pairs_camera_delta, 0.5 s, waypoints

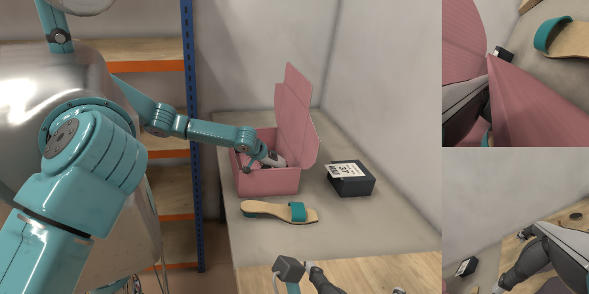R 184 189 395, 25 -13 96, 94 26 -21, 96, tips 15 -12 123, 21 106 124, 4 106 125. L 191 113 1039, 4 65 76, -100 2 3, 37, tips 15 -19 124, 21 -73 126, 5 -69 125. Base. Camera 664, 0 -85 -52

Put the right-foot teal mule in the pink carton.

R: position x=+0 y=+0 z=+0 thumb thumb_x=+0 thumb_y=+0 thumb_z=+0 index index_x=+0 index_y=+0 index_z=+0 middle middle_x=+0 middle_y=+0 middle_z=+0 | L: position x=-3 y=-43 z=-27 rotation rx=-0.9 ry=+0.2 rz=+0.0 grip=+23 thumb thumb_x=+0 thumb_y=+12 thumb_z=+0 index index_x=+0 index_y=-11 index_z=+0 middle middle_x=+0 middle_y=-17 middle_z=+0 | base forward=+0 left=+0 turn_left=+0.0
